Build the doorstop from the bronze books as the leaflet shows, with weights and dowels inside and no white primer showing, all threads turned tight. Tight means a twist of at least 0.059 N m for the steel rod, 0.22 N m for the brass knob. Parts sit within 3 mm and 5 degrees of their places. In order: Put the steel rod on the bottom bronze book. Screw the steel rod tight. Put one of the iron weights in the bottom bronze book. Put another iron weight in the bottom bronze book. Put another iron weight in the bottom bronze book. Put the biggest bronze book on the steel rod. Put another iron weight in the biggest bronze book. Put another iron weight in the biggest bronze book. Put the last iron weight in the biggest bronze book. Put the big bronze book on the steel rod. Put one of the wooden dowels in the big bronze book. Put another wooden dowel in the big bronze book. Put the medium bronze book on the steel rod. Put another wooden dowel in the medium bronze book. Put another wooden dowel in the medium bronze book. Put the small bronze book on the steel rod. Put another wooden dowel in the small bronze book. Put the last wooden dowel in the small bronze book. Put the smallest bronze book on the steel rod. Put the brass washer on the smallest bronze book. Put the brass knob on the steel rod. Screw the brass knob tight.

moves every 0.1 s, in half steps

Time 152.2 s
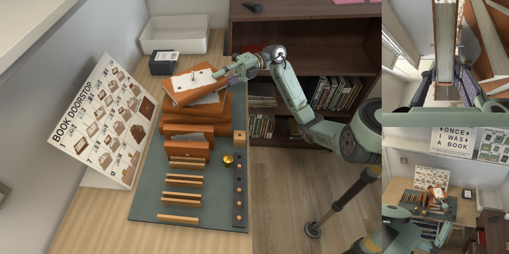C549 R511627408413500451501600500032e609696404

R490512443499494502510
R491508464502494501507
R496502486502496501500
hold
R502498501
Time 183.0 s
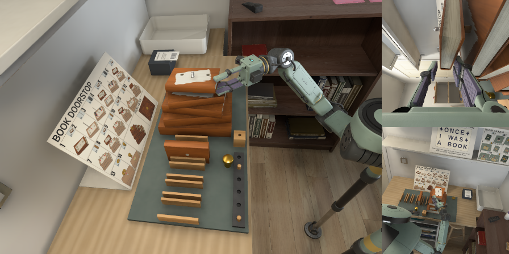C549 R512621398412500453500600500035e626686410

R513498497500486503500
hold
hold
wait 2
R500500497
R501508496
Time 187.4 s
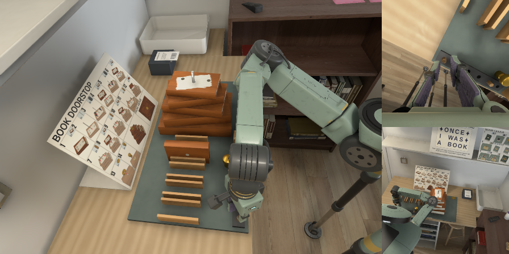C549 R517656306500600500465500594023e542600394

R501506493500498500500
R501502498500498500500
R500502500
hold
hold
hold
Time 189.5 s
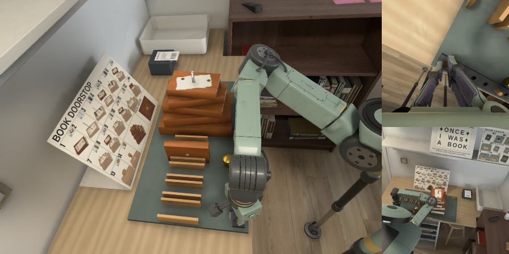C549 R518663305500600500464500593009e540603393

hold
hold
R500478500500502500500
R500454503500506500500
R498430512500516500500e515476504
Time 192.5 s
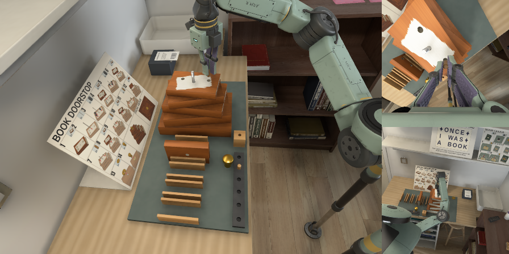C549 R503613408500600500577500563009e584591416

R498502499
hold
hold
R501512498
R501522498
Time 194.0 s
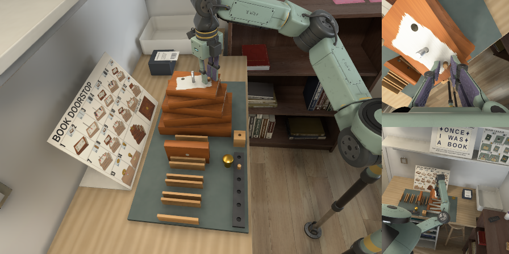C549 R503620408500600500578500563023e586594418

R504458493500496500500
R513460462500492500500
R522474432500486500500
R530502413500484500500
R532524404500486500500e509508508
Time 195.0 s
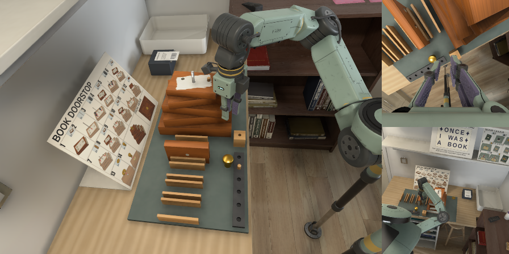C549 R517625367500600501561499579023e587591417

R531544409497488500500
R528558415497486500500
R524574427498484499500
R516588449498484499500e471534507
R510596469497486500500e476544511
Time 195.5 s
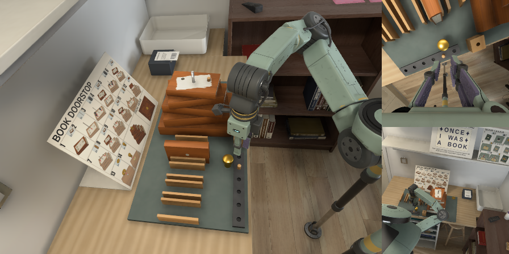C549 R523644348500600501550499587023e580594417

R505584484497490500500e484540513
R502560494497492500500
R500538500
R499522502500498500500
R500510500
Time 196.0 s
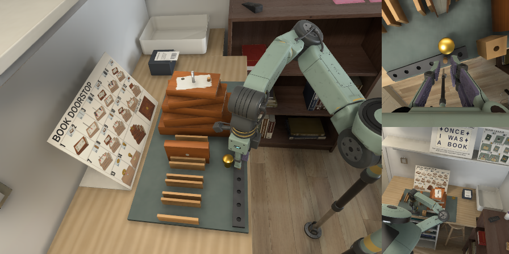C549 R523656347500600500546500589023e578601419

hold
hold
hold
R498516499
R498532499
R500534500
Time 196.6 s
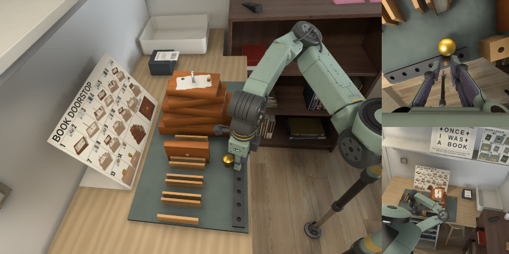C549 R523660347500600500546500589023e577603419

R501526498
R501514498
hold
hold
R500500500500500500477
hold
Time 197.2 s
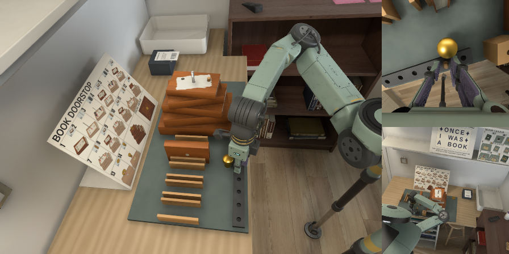C549 R523663346500600500546500589023e577604420

hold
hold
hold
hold
hold
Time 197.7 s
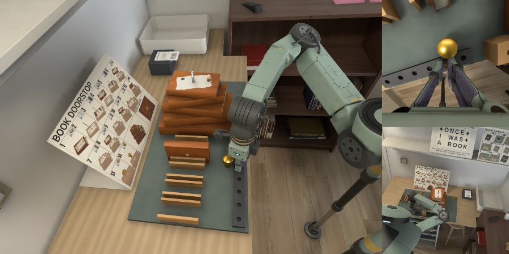C549 R523663346500600500546500589009e576604420

hold
hold
hold
R500478500
R500452500500502500500
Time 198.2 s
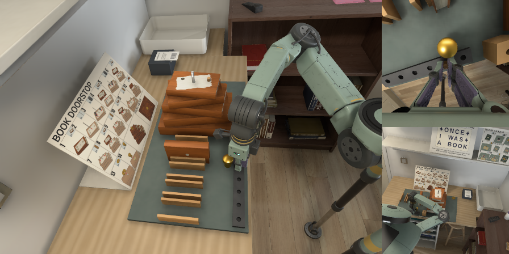C549 R523662346500600500546500589009e577603420

R499428502500506500500
R496410505500510500500
R489402517500514500500e512466489
R480402530500514500500
R468414549500514497500
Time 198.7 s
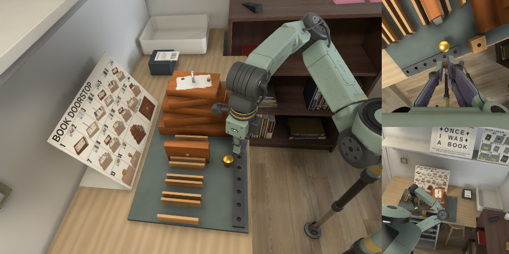C549 R521638350499600500554501584009e580594417

R458426564501516498500
R452442575500514500500
R447450581502514501500
R446454585502514501500
R446458582503512500500
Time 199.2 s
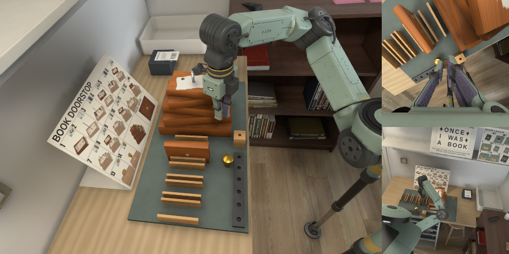C549 R508622370500600499564501576009e581590415

R445458584503512500500
R445456584502514501500
R446456585502514501500
R445456587502512501500
R445456584502512501500
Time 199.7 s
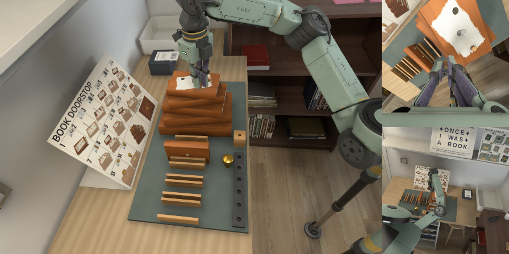C549 R494610392500600499573501568009e574587410

R445462584502514501500
R445482584504518501500
R450508578504518501500
R464530553504514501500
R482544529502510501500
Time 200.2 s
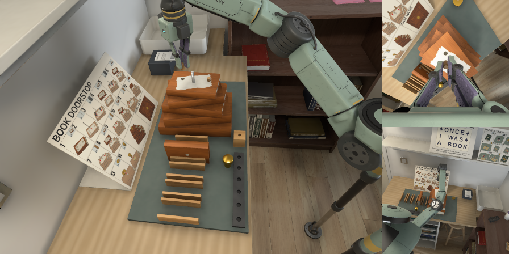C549 R481608412501600499582500557009e561587403

R494536511502506501500
R499522504502504501500e508502509
R499512502
hold
hold
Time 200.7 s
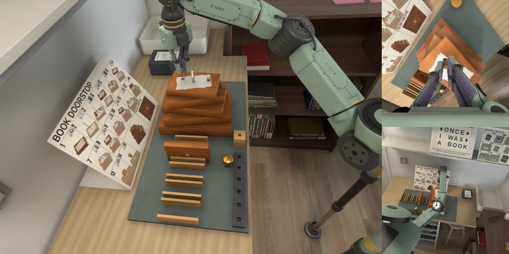C549 R480613413500600500584500555009e563589405

hold
R498512499
R497524497
R498524499
R500518500
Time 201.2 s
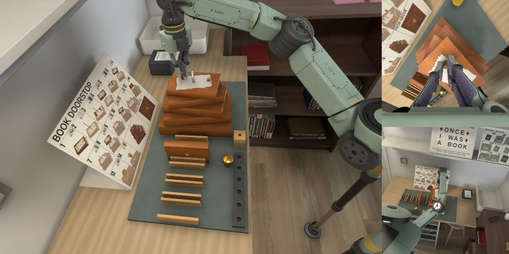C549 R480617413500600500584500555009e564590407

R500516500
R500520500500500500514
R500516500
hold
hold
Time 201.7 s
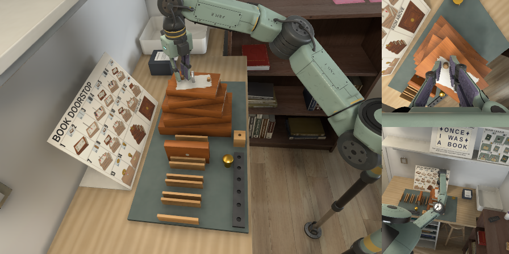C549 R480620413500600500584500555023e565592408

R500500500
hold
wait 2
R500480500500498500500
R497460495500494500517
R480454474500482500500
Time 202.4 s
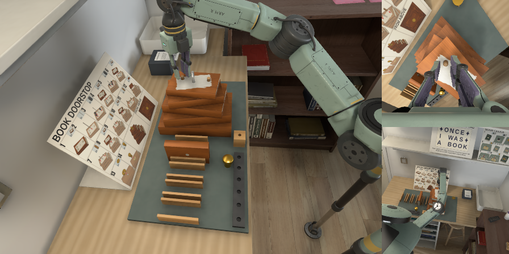C549 R480616413500600500583500556024e563590407

R464464450500468500500
R450490431500464500500
R447516423500466500500
R452528417500468500500
R464532411500468500500
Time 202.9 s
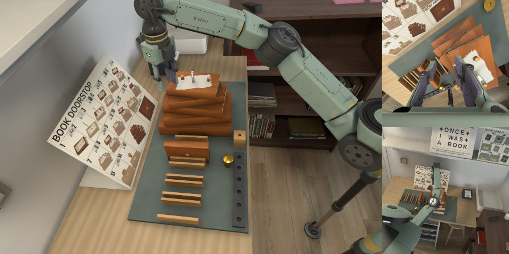C549 R468615395500600499562500578040e551590397

R482532405502468501500
R497532405502468501500
R510536405500468500500
R518542411498468499500
R517558429497468500500
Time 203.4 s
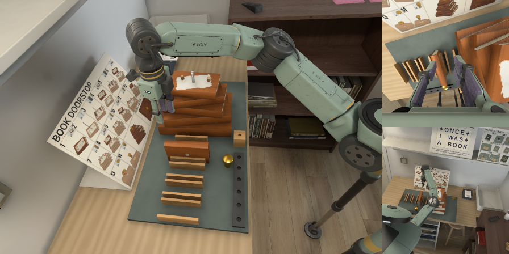C549 R467625369500600501535499594040e548593396

R513570446497468500500
R508566468498474499500
R503550487498482499500
R503532497500490500500
R500518500499494502500
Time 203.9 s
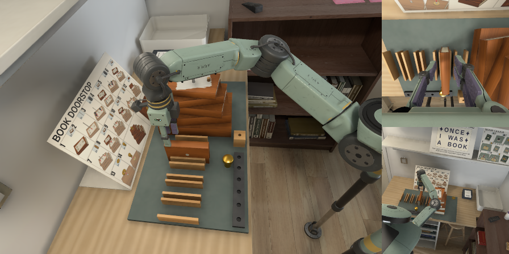C549 R469640361500600500515500599040e548600400

R500508500
hold
R500502500
hold
hold
hold
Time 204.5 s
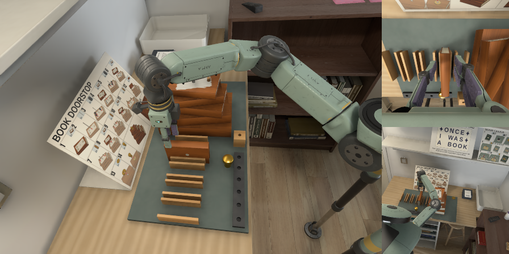C549 R469641361500600500514500599040e548601401

R500518500
R500538500
R500550500
R500546500
R500540500
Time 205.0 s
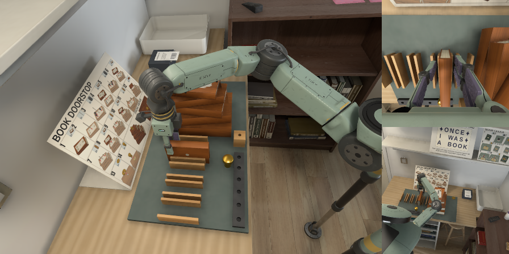C549 R469651361500600500514500599040e548605403

R500532500
R500518500
hold
hold
R500500500500500500460
hold
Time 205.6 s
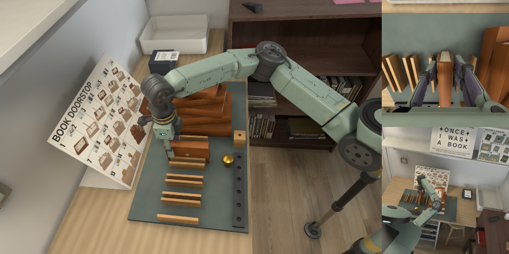C549 R469654361500600500514500599037e548607404

hold
hold
hold
hold
hold
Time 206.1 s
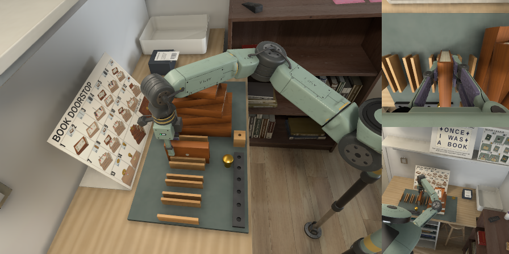C549 R469654361500600500514500599026e548607404

hold
hold
hold
R500472500
R500442500
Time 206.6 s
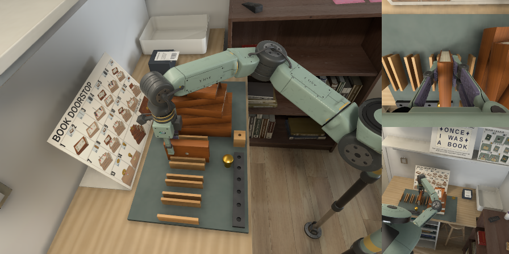C549 R469651361499600500514500599026e548606404

R501422498495504506500
R500422497489510514500
R498422499484516520500
R497420500481518523500
R499420502479518526500
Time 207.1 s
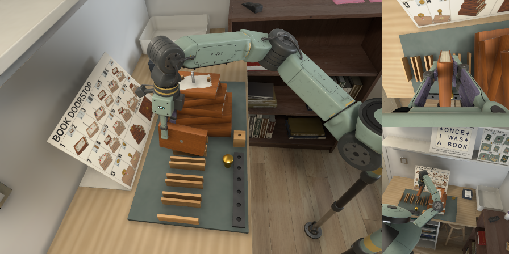C549 R469630361482598489524516596026e555599406

R500426503480518525500e541500528
R502432510477518525500
R506440518477518525500
R509448530475516524500
R511456537474516523500
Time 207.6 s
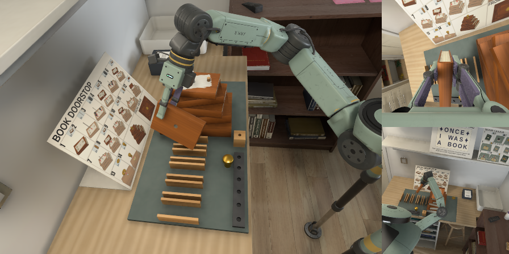C549 R470613366456586474533542585026e568601415

R515466545472516521500
R518474554474514523500
R519480565474514523500
R521486569474514520500
R525488574471512520500
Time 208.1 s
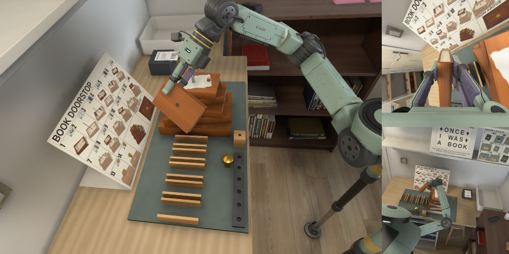C549 R475607382436567463532568566026e585615425

R524490571468510520500
R524490571468510520500
R523490573469510519500
R525490574469510519500
R525490574468510520500
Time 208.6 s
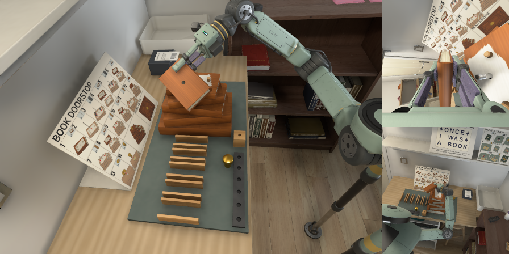C549 R482605402421541454522589541026e599635429

R523490570468508520500
R521492563468504518500
R519498556466504519500
R516502550466504519500
R516514544470502517500
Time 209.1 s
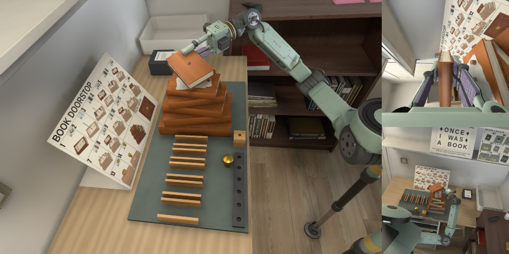C549 R487604418414511450506599511026e604655427

R512522539476502514500
R507520523482502509500e498550483
R502514507491502505500
R500508500496500502500
R500506500497500500500
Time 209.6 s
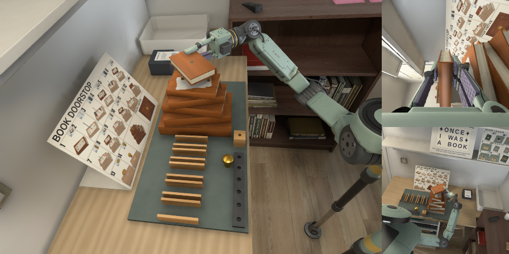C549 R489608422413500450500600500026e605666423

hold
hold
hold
R498506499
R497516497497500500507
R500518497
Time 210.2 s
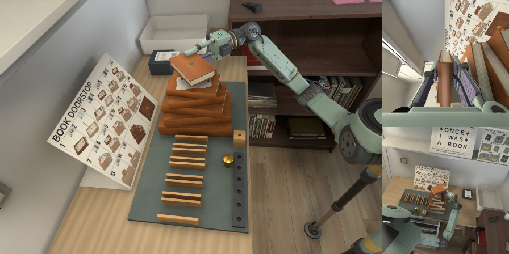C549 R488610422413500450500600500026e605668423

R507514498500500500500
R529508496
R550504492500502500500
R561500475
R560498458501498498500
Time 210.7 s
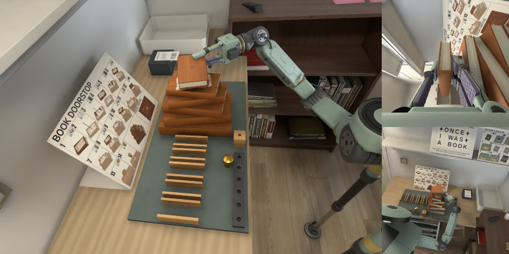C549 R497613420412499453499600500026e612673420

R548498441
R531498430
R514498429500496500500
R498500439499496502510
R494500459499494502507
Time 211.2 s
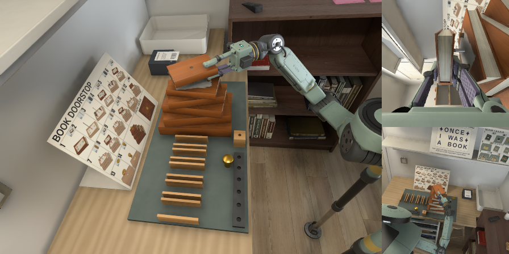C549 R504613406411500455500600500026e620677417

hold
hold
R503498500
R517498495500500500500
R530500491
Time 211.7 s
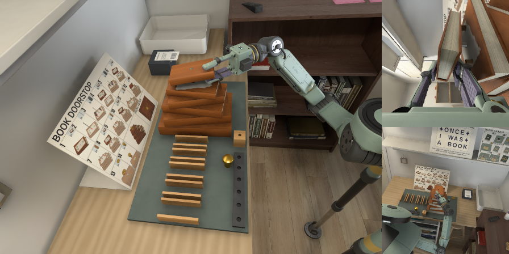C549 R504613403412500453500600500033e620677417

R539500490
R536500491
R521500494
hold
hold
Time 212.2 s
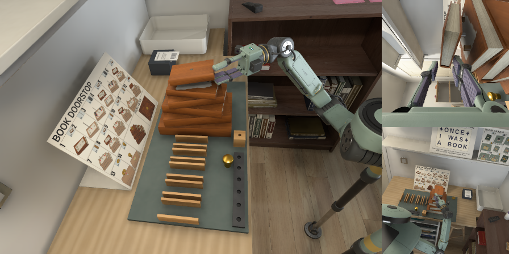C549 R511612401411500453500600500033e624680415

hold
R502500504
R502502507
R502510504
R500518500
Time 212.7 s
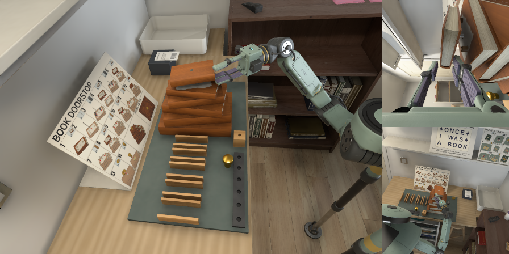C549 R511614402412500453500600500033e624680414

R504520498
R510516498
R514510499
R515504497
R515502497
